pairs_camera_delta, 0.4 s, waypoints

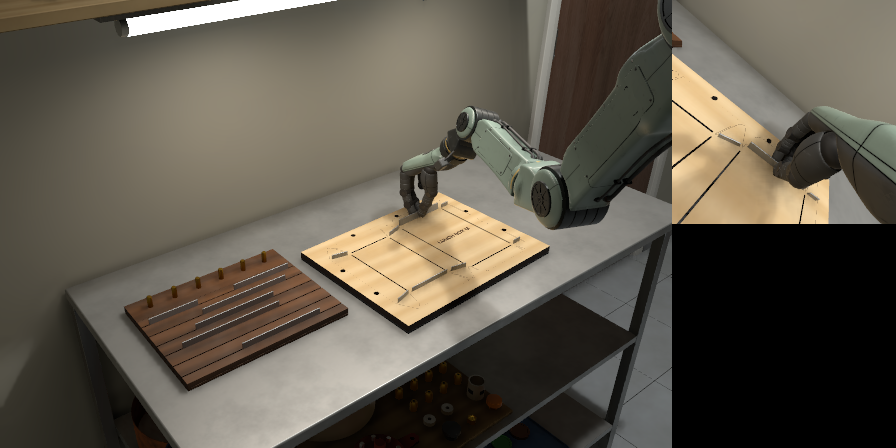R 187 -36 1564, 0 86 50, -69 -36 63, 0, tips 20 46 149, 31 64 149, 8 62 150, -14 51 67. Camera 798, -1 -86 -50

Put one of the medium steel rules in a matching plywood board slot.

position x=+0 y=+3 z=+2 rotation rx=+0.4 ry=+0.2 rz=-0.2 thumb thumb_x=+0 thumb_y=+2 thumb_z=-1 index index_x=+0 index_y=-1 index_z=-1 middle middle_x=+0 middle_y=-1 middle_z=-1 ring ring_x=+0 ring_y=+0 ring_z=+0
